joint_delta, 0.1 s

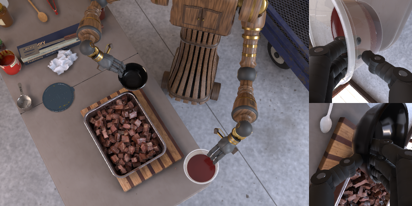R joints 7 62 105 102 -91 -65, 458 -356 1049, 2 63 -78, 10 78 62, 0, tips 0 -5 142, 23 17 147, 0 11 147, -23 16 147. L joints 41 9 71 33 -81 -38, 774 219 1004, 50 -40 -77, -60 47 -64, 0, tips 0 11 144, 23 -9 147, 0 -6 146, -23 -13 147. Torso joints 815. Camera 1275 69 2868, -35 -10 -93, -25 97 -1

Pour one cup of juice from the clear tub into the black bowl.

R527419536451484572501t500516493i500483492m500481490r500478489 L496503507507503501501t500476487i500517492m500515492r500518492
